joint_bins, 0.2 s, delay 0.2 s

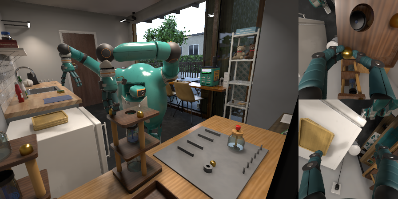R joints 75 127 -43 123 126 -99 -65, 249 -421 1157, 0 -1 -100, 0 100 -1, 126, tips 0 -75 146, 12 74 147, -12 74 147. L joints 120 43 -93 72 -63 88 109, 527 79 1102, 0 -1 -100, 54 84 0, 17, tips 0 17 145, 12 -17 146, -12 -18 146. Torso joints 478. Base. Camera 1029 420 1315, -91 -31 -28, -31 95 -5

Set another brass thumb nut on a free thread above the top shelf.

128 128 128 128 128 128 128 255 128 128 128 128 128 128 128 128 128 122 127 139 127 120 134 41 5 128 128 128 128 128 128 128 128 128 128 128 128 128
